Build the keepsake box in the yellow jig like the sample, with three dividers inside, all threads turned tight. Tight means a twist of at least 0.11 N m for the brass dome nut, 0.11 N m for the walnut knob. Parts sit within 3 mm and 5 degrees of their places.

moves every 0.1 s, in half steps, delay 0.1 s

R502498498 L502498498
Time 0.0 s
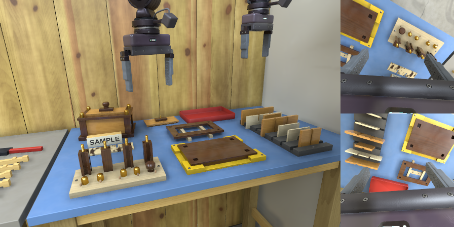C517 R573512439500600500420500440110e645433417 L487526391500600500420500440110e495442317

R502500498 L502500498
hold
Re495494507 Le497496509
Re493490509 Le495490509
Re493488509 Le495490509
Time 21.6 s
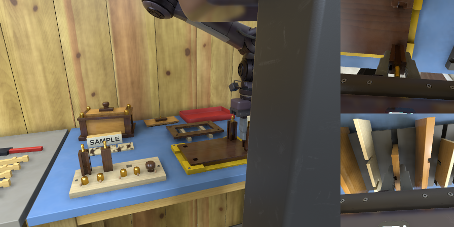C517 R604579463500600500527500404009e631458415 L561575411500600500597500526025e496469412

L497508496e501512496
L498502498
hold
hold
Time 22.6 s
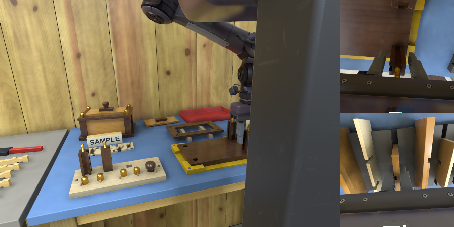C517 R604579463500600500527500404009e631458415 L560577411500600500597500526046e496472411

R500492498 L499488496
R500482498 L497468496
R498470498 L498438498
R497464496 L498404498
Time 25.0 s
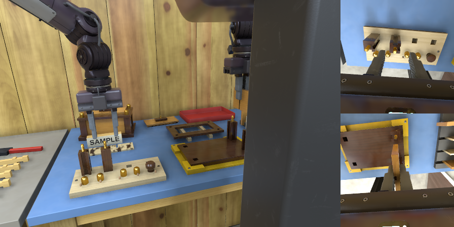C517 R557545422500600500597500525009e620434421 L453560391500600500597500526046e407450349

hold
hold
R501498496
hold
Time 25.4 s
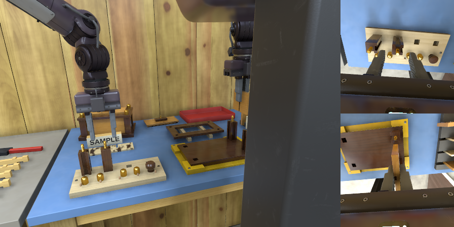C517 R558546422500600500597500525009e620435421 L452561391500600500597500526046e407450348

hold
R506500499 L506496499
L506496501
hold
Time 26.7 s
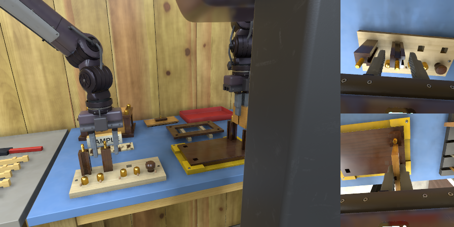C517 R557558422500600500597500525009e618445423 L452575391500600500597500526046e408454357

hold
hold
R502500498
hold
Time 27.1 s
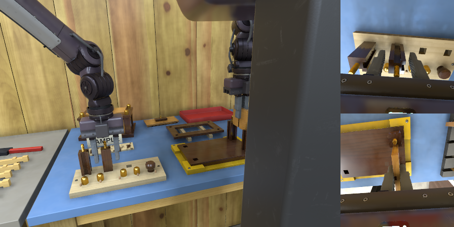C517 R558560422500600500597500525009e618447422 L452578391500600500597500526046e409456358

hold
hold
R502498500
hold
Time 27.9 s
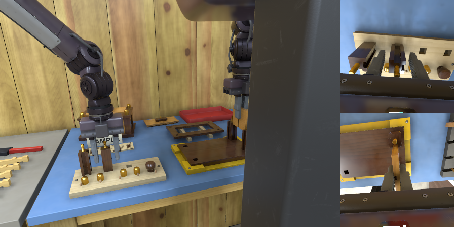C517 R558560422500600500597500525009e618447422 L452578391500600500597500526046e409456358

R504532497
R502536498
R502538500
R502538498
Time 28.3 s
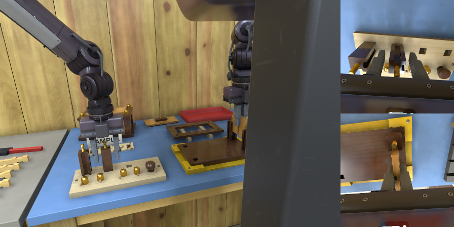C517 R558568422500600500597500525009e617451423 L452578391500600500597500526046e409456358

R502532498
R502524498e498522498
R502518498e503524495
R502512500500500500519e505520495
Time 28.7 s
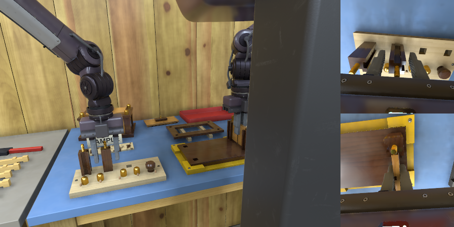C517 R558575422500600500597500525009e615457423 L452578391500600500597500526046e409456358

hold
R502502498
hold
hold
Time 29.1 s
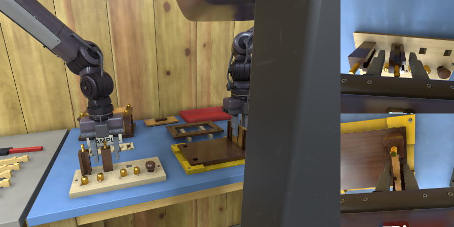C517 R558576422500600500597500525028e616459422 L452578391500600500597500526046e409456358

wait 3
L502498498500500500460
L502498498500500500460
L502498500500500502460
L502498500500500502460
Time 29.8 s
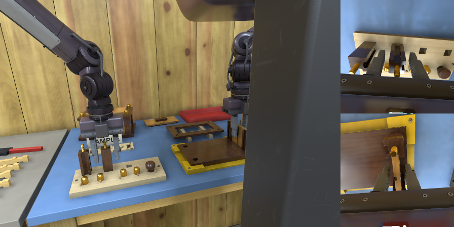C517 R558576422500600500597500525028e616459422 L452578391500600500597500526044e409456358

L502498498500500500471
hold
R504488497 L502492498
R504470497 L502482498
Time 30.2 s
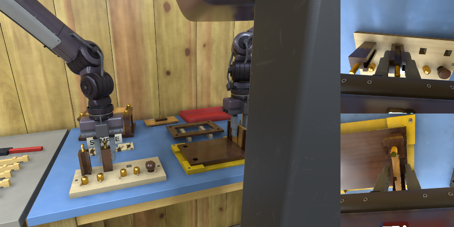C517 R558576422500600500597500525028e616459422 L452578391500600500597500526025e409456358

R502440498 L504468499
R502410500 L504454499500502500500
R517410505500512500500 L522448509500516500500
R539436518500530500500 L552452522500538500500
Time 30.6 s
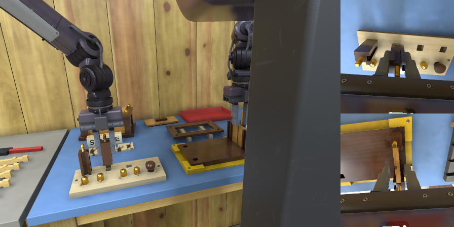C517 R558563422500600500597500525028e620452422 L452571391500600500597500525025e408453355

R569472535500552500500 L582464541500560500500
R594504553500574500500 L602480554500576500500
R607524561498586500500e566510459 L613492560500584500500
R611530561498588500500e556508460 L617496560500586500500e579512635
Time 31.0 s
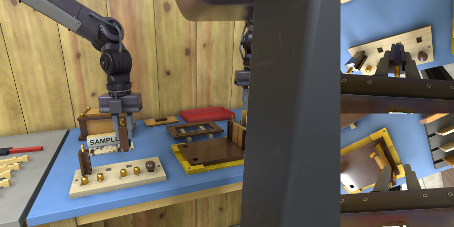C517 R571555430500600500599500487028e633448415 L468564399500600500599500483025e412455370

R609528557500588500500e548510462 L615496556500586500500
R606526555502590500500e539514465 L612496554500586500500
R602526554502584500500 L608496551500582500500
R591524550500576500500 L597500547502574498500
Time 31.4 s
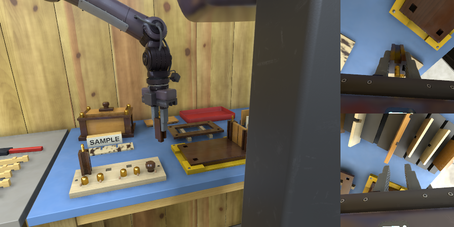C517 R596562444499600500568500426028e645451406 L494563413499600499566500425025e432457398

R569522537500558500500 L573506537502556498500
R540520524502536498500 L542512523500534500500
R516512510502516498500 L518512509500516500500
R502502502
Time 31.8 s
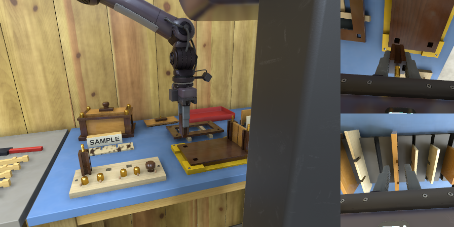C517 R612568453499600500528500404028e647454403 L511565422499600500528500404025e448458409

R497498496500500500500 L497500496
hold
R500498498
hold
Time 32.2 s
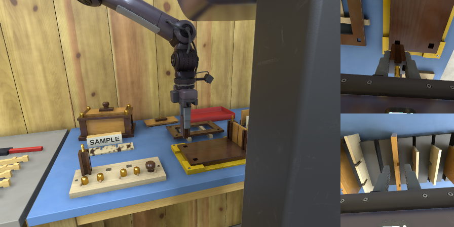C517 R612568453500600500526500404028e647455403 L511566422499600500526500404025e449458409

L498500498
R496498499 L494500499
hold
R495496497
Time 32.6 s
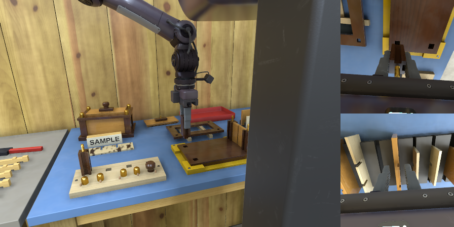C517 R612569453499600500527500404028e647455403 L511566422499600500527500404025e449459409

hold
hold
R500520498 L499524496
R500540498500502498500 L499546494502502498500
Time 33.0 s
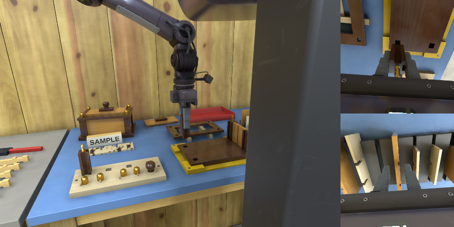C517 R612568453500600500527500404028e647455403 L511566422499600500527500404025e449458409

R497548496 L499542496
R496542499502500500500 L498528498
R498524498 L497522496
L499518496500500500500
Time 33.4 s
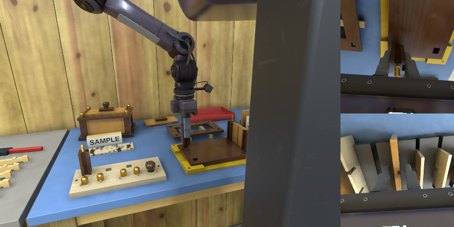C517 R612578453500600500526500403028e644460406 L511574422500600500526500403025e451463408

R499498496 L500508498
hold
hold
hold
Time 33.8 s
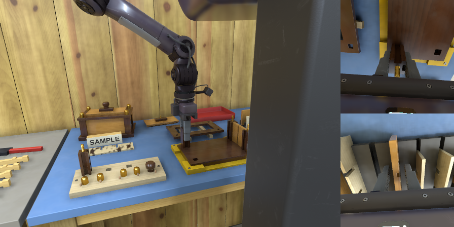C517 R612579453500600500526500403028e643460406 L511576422500600500526500403025e451465408

R498498498500500500472 L498504498500500500520
hold
hold
hold
hold
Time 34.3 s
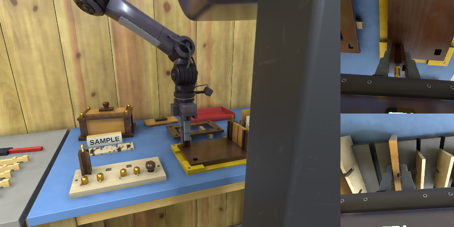C517 R612579453500600500526500403009e643460406 L511577422500600500525500403027e451465408

hold
hold
L499496496
R500492498 L499488496
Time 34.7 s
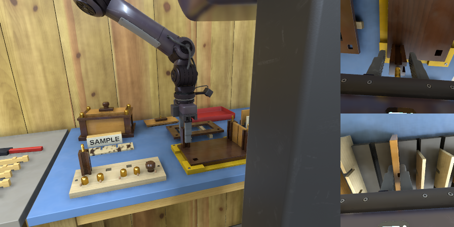C517 R612579453500600500526500403009e643460406 L511577422500600500526500403045e452465408

R500482498 L498470498
R498470498e503482504 L495448497500498500500
R498464498 L491426493500494500500
R497446496 L467428483500482500500
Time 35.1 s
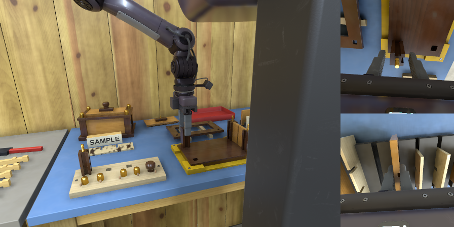C517 R612575453500600500526500403009e645458405 L511569422500600500527500404045e450462408

R497422496 L432448469500460500500e429468463
R485408492 L405472455500444500500e413482441
R465404486 L392490447500436500500e406492422
R440414478 L387500444500434500500e408490410
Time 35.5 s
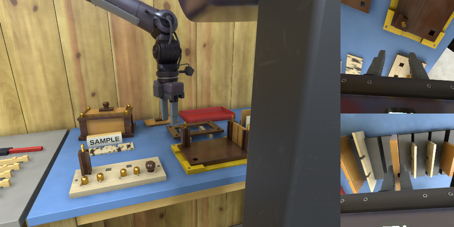C517 R610558452500600501526501403009e649451402 L495559414500600500557500418045e434455400

R414432472 L388502446500432500500
R399446466 L388500448500432500500
R395454465 L390500447500432500500
R393456463 L390500445500434500500
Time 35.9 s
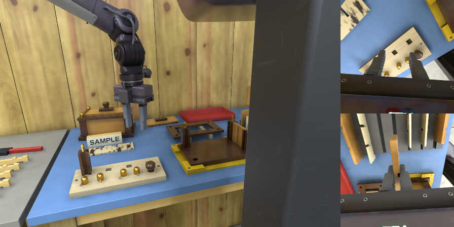C517 R591543446500600501526500403009e647446405 L470559403500600500591500458045e415453376

R393456463e437468549 L390500445500434500500
R394456463e421446552 L394500449500436500500
R394454463e412442547 L405502453500442500500
R394456463e411450539 L427506463498454500500
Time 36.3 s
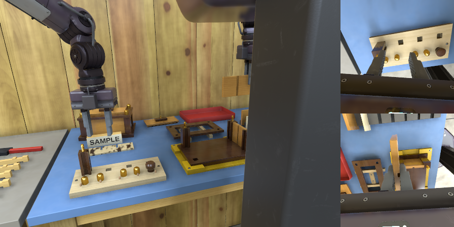C517 R566533438501600501526500403009e633439415 L446559391501600501600499507045e406450345

R395462465e406454532 L456510477498472500500
R405484467e409468525 L480508489500486502500
R422516472e416498522 L495502497
R446548481e434526519
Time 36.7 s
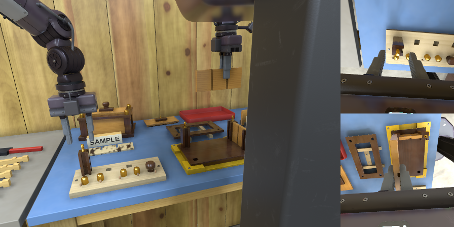C517 R544528431501600500526500403009e613429422 L437561387501600500597499526045e407448334

R474570488
R493570493
R500554498e487546506
R504534497
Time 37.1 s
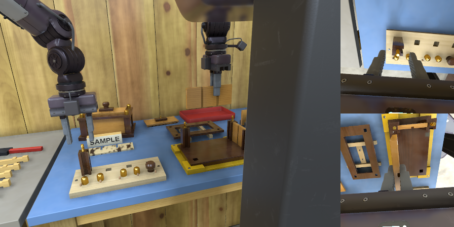C517 R538543429501600500526500403009e603437425 L437561387500600500597500526045e407448334

hold
R502500498
hold
hold
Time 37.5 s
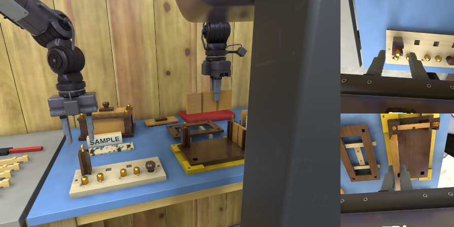C517 R538546429500600500526500403009e602441426 L437561387500600500597500526045e407448334

hold
hold
R506498499 L506498497
hold
hold
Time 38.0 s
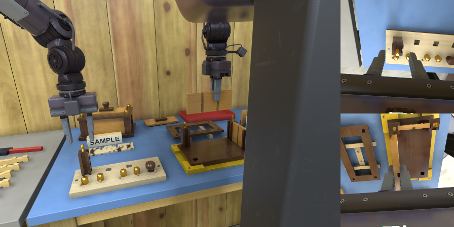C517 R538546429500600500526500403009e603441426 L438561387500600500597500526045e407448334

hold
R504524497 L504516497
R504548497 L504534497
R504552499 L504552497
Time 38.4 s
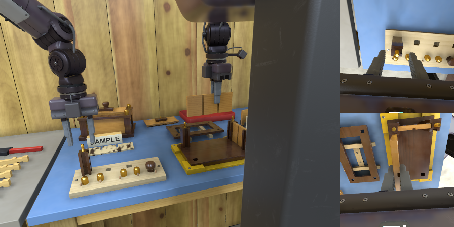C517 R538550429500600500526500403009e602442426 L438564387500600500597500526045e407449335

R502542500498498502500 L504562497500498500500
R502532498 L504556497
R502522498500500500500 L502540498
R503510495 L501520496
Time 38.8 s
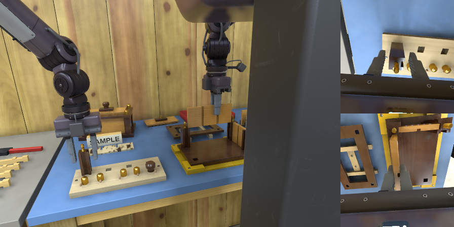C517 R538559429500600499527499404009e601448426 L438576387500600500596500527045e406451345

hold
hold
hold
R502510500
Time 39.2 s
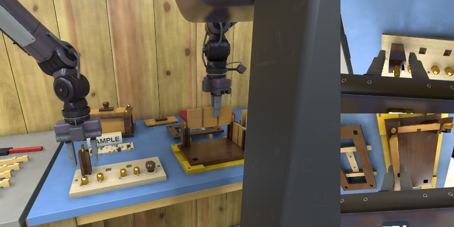C517 R538560429500600499527499404009e600450426 L438578387500600500596500527045e407452347

R500522500 L502498500
R500532498
R502536498
R504538497e484522499
